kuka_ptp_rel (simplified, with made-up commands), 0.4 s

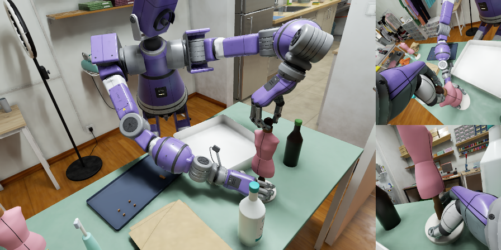R joints 83 -10 -78 43 124 -14 -22, 539 300 32, -22 79 -57, 88 42 24, 63, tips 15 9 124, 21 87 125, 4 87 125, -12 86 121. L joints 137 50 -94 66 123 -96 -76, 544 294 294, 2 17 -99, 11 98 17, 18, tips 15 -30 124, 21 -63 125, 4 -62 125, -13 -57 122. Torso joints 376. Base. Camera 1062 21 661, -83 7 -55, 15 99 -9

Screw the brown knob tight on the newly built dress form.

R: PTP_REL {A1 -0.15, A2 -0.08, A3 0.26, A4 -0.19, A5 0.00, A6 -0.16, A7 -0.30}
R: GRIP(72.0)
R: SET_thumb({thumb_x 0.2, thumb_y -1.5, thumb_z -1.0})
R: SET_ring({ring_x -0.7, ring_y 1.5, ring_z -0.3})
L: PTP_REL {A1 1.23, A2 -10.46, A3 -6.41, A4 -11.87, A5 -0.65, A6 -16.55, A7 -43.14}
L: GRIP(2.9)
